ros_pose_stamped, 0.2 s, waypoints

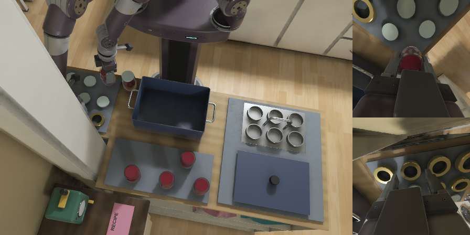R 490 -335 55, -1 0 -100, 2 -100 0, 73. L 313 -244 92, 9 -15 -98, -87 -50 0, 56. Base. Camera 869 96 1080, -39 -3 -92, -18 98 4
right_pose: {position: {x: 0.4896, y: -0.3353, z: 0.0552}, orientation: {x: 1.000, y: 0.011, z: -0.003, w: 0.002}}
right_gripper: {position: 0.0735}
left_pose: {position: {x: 0.3135, y: -0.2440, z: 0.0919}, orientation: {x: 0.863, y: -0.498, z: 0.076, w: 0.043}}
left_gripper: {position: 0.0563}
base: {forward: 0.0000, left: 0.0000, turn_left: 0.000}

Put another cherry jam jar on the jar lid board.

right_pose: {position: {x: 0.4899, y: -0.3354, z: 0.0549}, orientation: {x: 1.000, y: 0.011, z: -0.003, w: 0.001}}
left_pose: {position: {x: 0.3142, y: -0.2441, z: 0.0850}, orientation: {x: 0.863, y: -0.498, z: 0.076, w: 0.043}}
left_gripper: {position: 0.0484}
base: {forward: 0.0001, left: 0.0000, turn_left: 0.000}
